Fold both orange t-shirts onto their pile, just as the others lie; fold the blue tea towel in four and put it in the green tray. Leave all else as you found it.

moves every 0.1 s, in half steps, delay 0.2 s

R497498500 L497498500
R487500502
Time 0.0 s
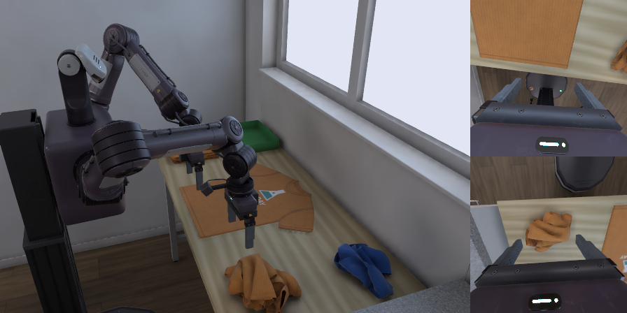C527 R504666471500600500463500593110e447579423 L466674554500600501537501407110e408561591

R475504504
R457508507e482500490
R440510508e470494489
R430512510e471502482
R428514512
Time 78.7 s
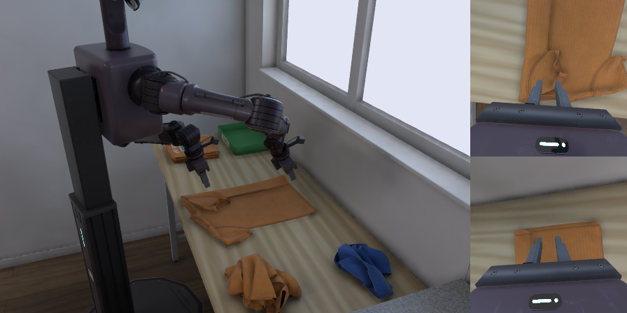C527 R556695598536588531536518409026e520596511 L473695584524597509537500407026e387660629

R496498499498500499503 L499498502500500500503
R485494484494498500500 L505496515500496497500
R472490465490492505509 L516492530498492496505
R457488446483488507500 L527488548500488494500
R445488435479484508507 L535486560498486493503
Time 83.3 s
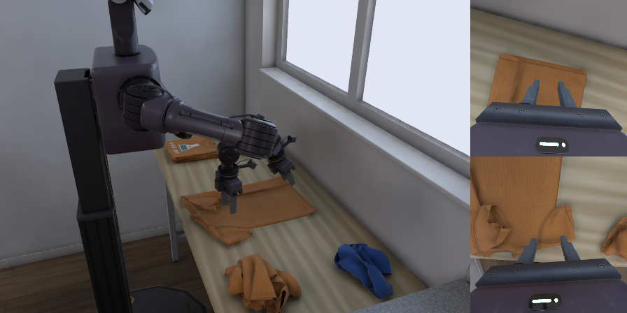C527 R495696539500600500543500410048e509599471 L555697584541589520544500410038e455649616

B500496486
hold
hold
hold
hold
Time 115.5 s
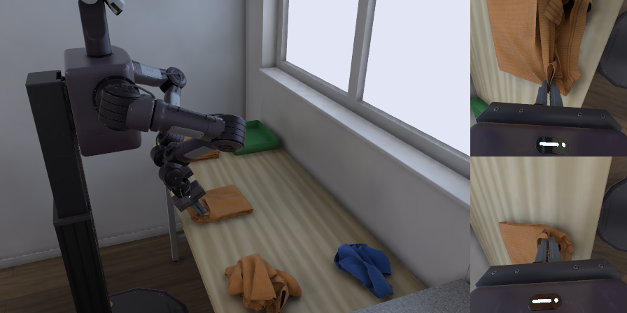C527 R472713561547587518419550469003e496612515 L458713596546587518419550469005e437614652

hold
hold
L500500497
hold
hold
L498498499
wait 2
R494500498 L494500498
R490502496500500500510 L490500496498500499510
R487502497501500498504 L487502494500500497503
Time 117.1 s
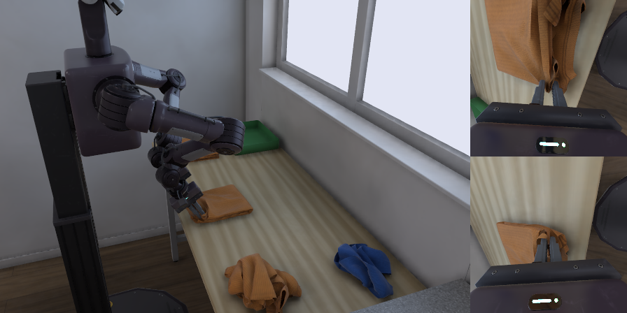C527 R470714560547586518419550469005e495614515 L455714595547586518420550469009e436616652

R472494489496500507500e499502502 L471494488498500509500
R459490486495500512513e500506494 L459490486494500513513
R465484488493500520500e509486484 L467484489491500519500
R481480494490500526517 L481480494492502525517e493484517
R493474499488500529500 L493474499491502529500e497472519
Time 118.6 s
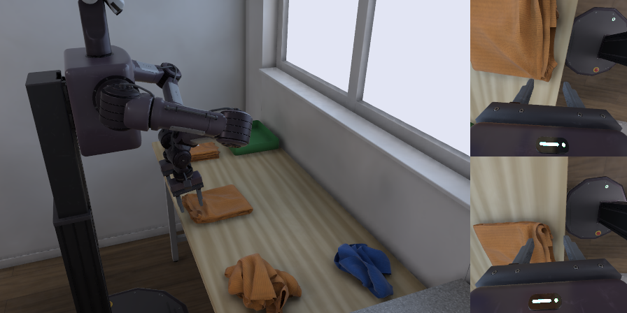C527 R461704558513599506408514464060e499604506 L447704593513599505408514464060e431611659

R520522504496500505500 L516524506498500506500
R517530505498500506500 L516530506498500506500
R511534502 L510534504
R504534501 L502536501
R498530499 L498530499500500500500
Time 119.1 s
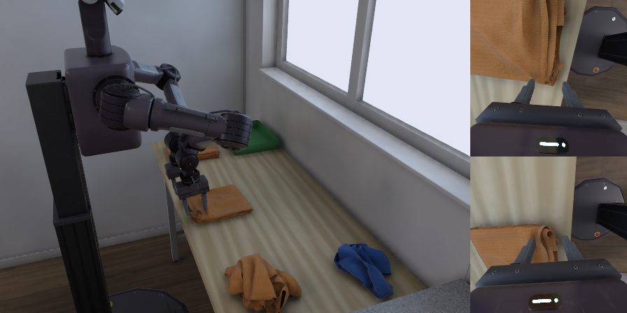C527 R466710559509600503407509464056e499606504 L451710594510599504407510464056e430612659

R498522499 L498522499
R498512499
L500502500
hold
hold
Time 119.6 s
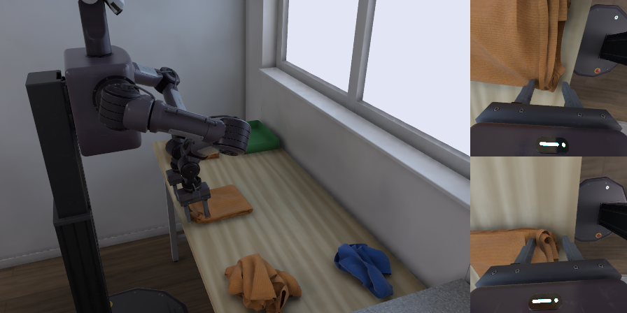C527 R466716559509600503407509464056e498610504 L451716594509600503407510464056e429615658

L498500499
R498508499 L498508499
R500516500 L498514499
R498514499 L498512499
R498508499 L498508499
L498506499
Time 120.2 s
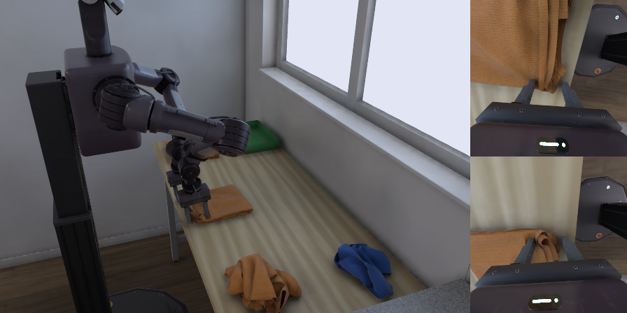C527 R466718559509600503407510464056e498611504 L452718594509600503407510464056e429616658

R498502499 L500506500
R498504499 L500506500
hold
hold
R498504499499500502493 L500506500499500502494
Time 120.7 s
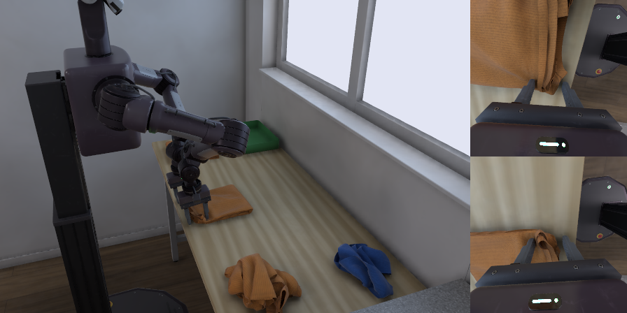C527 R466719559509600504407510464056e497611504 L452719594510599504407510464056e429617658

R501504498
R503502500499500502487 L503506503502500501488
R504504501 L506506502
R503504500499500502493 L506504502499500502485
R503504500 L500506500
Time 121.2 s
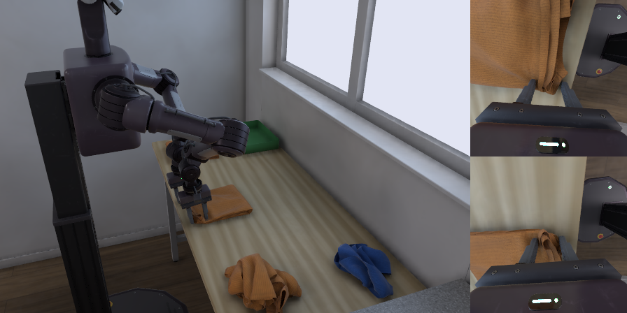C527 R467719559509600503407510464043e498611505 L453719595510599504407511464044e429617658

R500506500499500502494 L499506502500500503493
R503506500 L502506501
R503506500500502503492 L500508500500500503492
R503506500 L502506501
R501506498499500502493 L499508502499500502493
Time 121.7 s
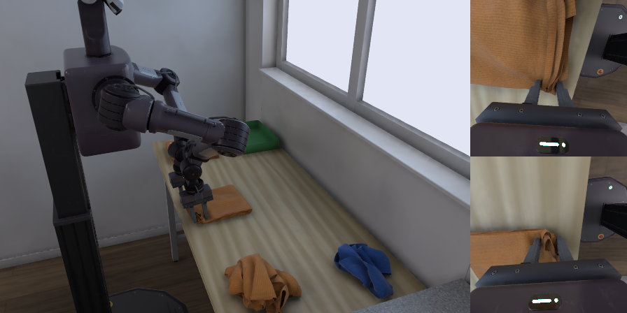C527 R468719560510599503407510464027e498611505 L454719595510599504407511464027e429616658

R504506498 L502508501
R503506500499500502492 L500508503500500503492
R504506498 L502506501
R504506498499500502493 L503506503500500503492
R506506500 L505508504
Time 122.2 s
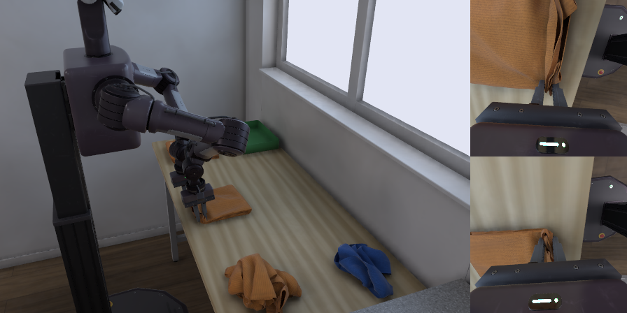C527 R469718561509600503407510464015e498610505 L455718595510599504407511464016e429616658

R506506500500500500494 L503508505500500500495
R507506501500500500494 L505506504500500500495
R506508500500500500495 L505506504
R504506498 L505506504502500501500
hold
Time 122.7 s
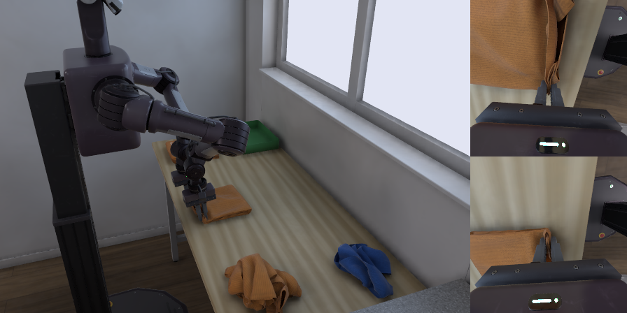C527 R471718561509600504407510464008e498610504 L456718596510599503407510464008e429615658

R503506497 L500506503
hold
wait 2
R501492498498500499500 L502494504
R506478500498500496500 L505478504503500497500
R509460502500500494500 L509460505504500495500
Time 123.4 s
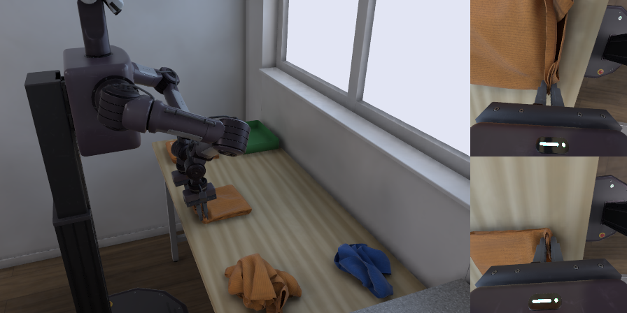C527 R471718561509600504407510464008e498610504 L456718596509600503407510464008e429615658

R510446504502500494500 L512444505505498494500
R514440505504500490500 L514438505505500491500
R520440507503500487500 L519440506505500488500
R526442510503500487500e509464502 L526442510505500488500
R532444512505500488500e507460501 L530444511505500488500e510468504
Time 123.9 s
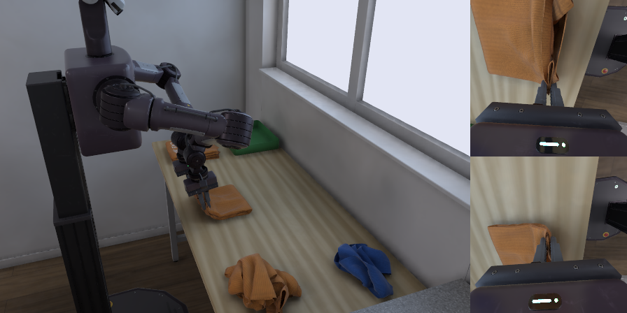C527 R475705562515599505408516465008e500604503 L460705598515599506408517465007e430611660

R533448513505500488500 L533446513505500488500e514458502
R535450515505500488500 L536448513505500488500e517450499
R536452513503500487500 L538452512505500488500e518446497
R538454515504500490500 L538456512505500488500e518442495
R532464512502500491500 L532464512505500491500e513456498
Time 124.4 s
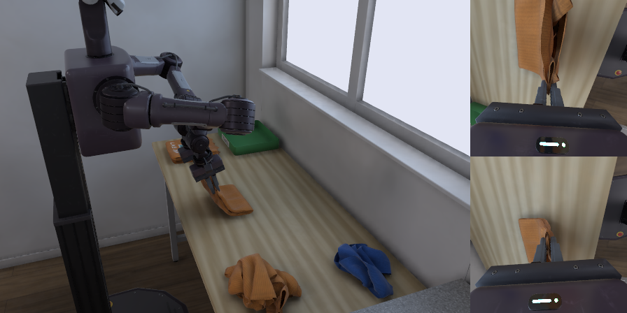C527 R485689567527596510411529466008e502593503 L471689602527596511411529465007e434597661

R525476508502500491500 L523474510502500494500
R512488505 L513486503
hold
hold
R498498499
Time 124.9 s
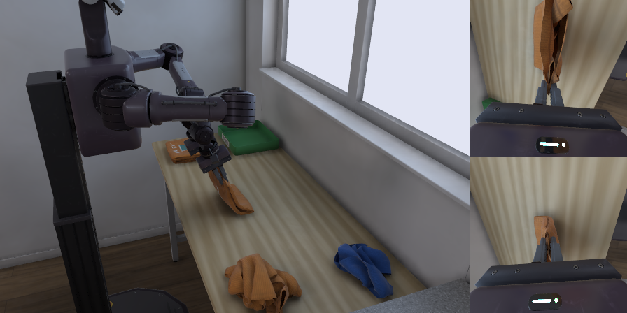C527 R491683569532594511412534466008e502589502 L476683604532594513412534466007e435591661

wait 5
R498498499
R498490499e500492497 L498490499e500492500
R498476499e500478497 L498476499e500478500
R498464499e500464497 L498462499e500462500
R497454497e500454497 L496452499e500454500
R496442499e500448497 L496442499e499448502
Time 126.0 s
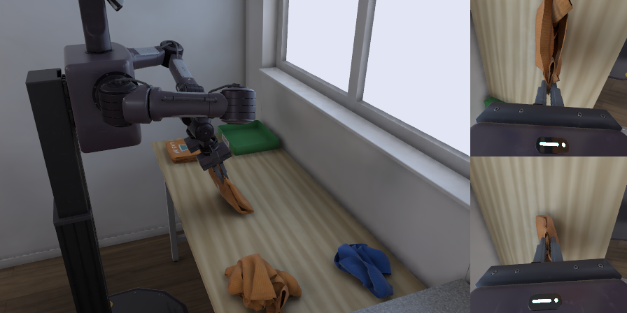C527 R491680569532594511412534466008e502587502 L476680604532594513412534466007e435589661

R497442500e500450497 L498442499e499450502
R498450499e500452497 L500450500e500454500
R498456499e501456498 L498456499e500456500
R498454499e501456498 L498454499e500456500
R498454499e501456498 L498454499e500456500
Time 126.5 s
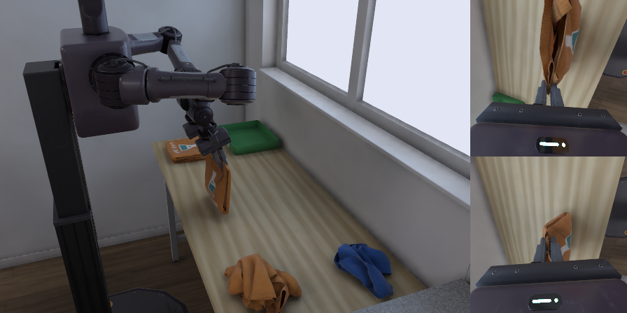C527 R491666569532594511412534466008e502573502 L476666604532594513412534466007e435575661

R497454500e501454498 L497454500e500456500
R497460500e500458500 L497460500e500458500
R498472499e500468500 L498472499e501468498
R498488499 L497488497
hold
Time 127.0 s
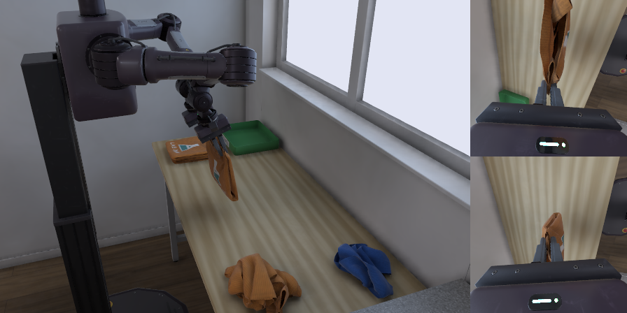C527 R491654569532594511412534466008e502561502 L476654604532594513412534466007e435563661

L498498499
hold
hold
hold
hold
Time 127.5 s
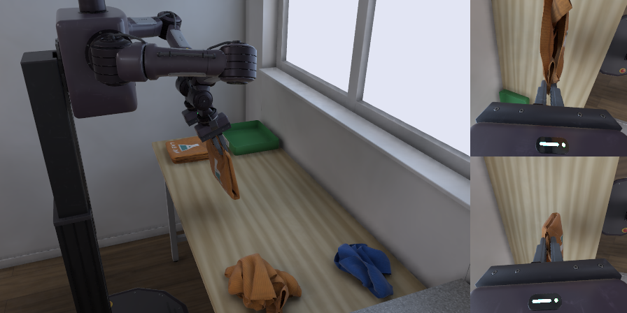C527 R491654569532594511412534466008e502559502 L476654604531594513412534466007e435561661

hold
hold
hold
B500503500
B500510500
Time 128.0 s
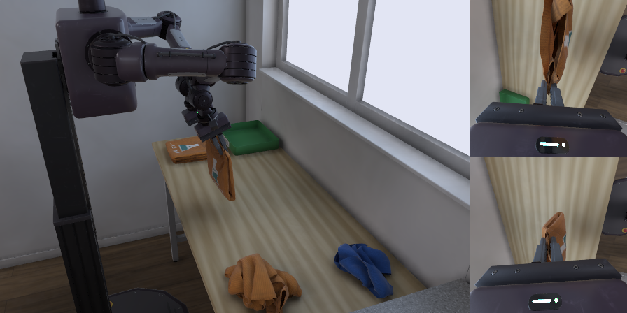C527 R491654569532594511412534466008e502559502 L476654604532594513412534466007e435561661

B500518500
B500527500
B500534500
B500541500
B500547500
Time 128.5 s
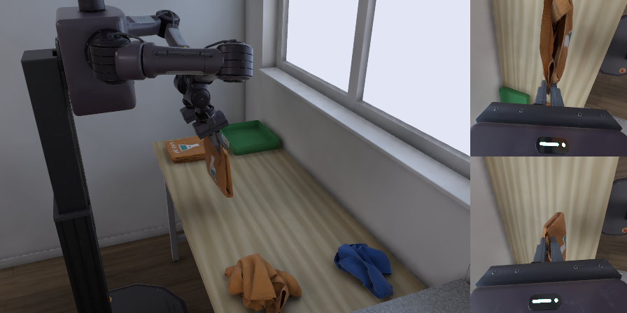C527 R488654577532594512412534466008e499559509 L473653612531594513412534466007e432561668

B500552499
B500555499
B501558500
B501560500
B500561499
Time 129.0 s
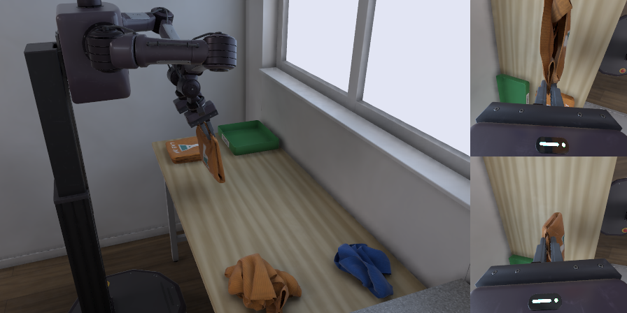C527 R477654606532594511412534466008e487559540 L462653641532594513412534466007e421561698

B500561500
B500559500
B500556500
R498498496 B500552499
B500547499
